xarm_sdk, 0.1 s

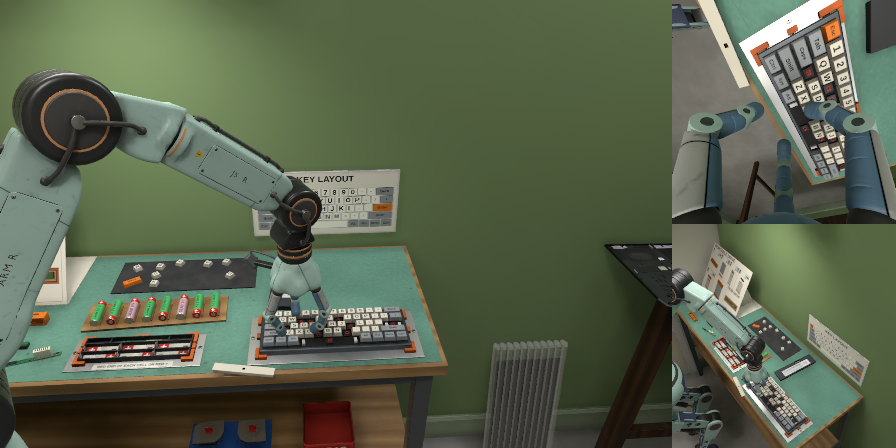R 327 -339 86, -1 0 -100, 73 -69 -1, 51, tips 0 -34 147, 29 17 147, -29 17 147. Base. Camera -372 -505 716, 86 11 -50, 14 -99 1
arm.set_servo_cartesian([326.8, -339.2, 86.0, -179.6, 0.1, 46.6])
arm.set_gripper_position(306)
arm.move_thumb(0.0, -33.6, 146.9)
arm.move_index(29.2, 16.8, 146.6)
arm.move_middle(-28.9, 16.7, 146.5)
base.move(0.0, 0.0, 0.0)

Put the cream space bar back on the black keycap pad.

arm.set_servo_cartesian([319.1, -325.4, 87.0, -179.6, 0.1, 29.6])
arm.set_gripper_position(308)
arm.move_thumb(0.0, -33.7, 146.9)
arm.move_index(29.9, 16.7, 146.5)
arm.move_middle(-29.1, 16.7, 146.5)
